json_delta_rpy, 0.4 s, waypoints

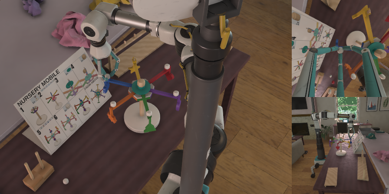R 575 -478 249, -6 -7 -100, -98 20 4, 18, tips 0 -15 199, 13 8 199, -14 8 199. Base. Camera -153 409 1574, 32 -52 -79, -86 -51 -1

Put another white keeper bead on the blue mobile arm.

{"arm": {"position": {"x": 0.1, "y": -0.2, "z": -0.7}, "grip": 0.11, "thumb": {"thumb_x": 0.0, "thumb_y": -1.0, "thumb_z": 0.0}, "index": {"index_x": 1.0, "index_y": 0.0, "index_z": 0.0}, "middle": {"middle_x": -0.6, "middle_y": 0.5, "middle_z": -0.5}}, "base": {"forward": 0.1, "left": 0.0, "turn_left": 0.0}}
